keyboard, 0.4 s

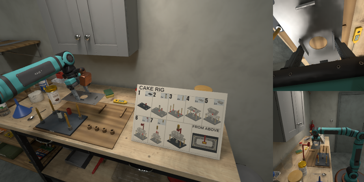R -351 440 760, 27 96 -8, 31 0 95, 79. Base. Camera 611, -2 49 87, 100 5 0

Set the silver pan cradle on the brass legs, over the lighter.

> a84 r11 s33 x10
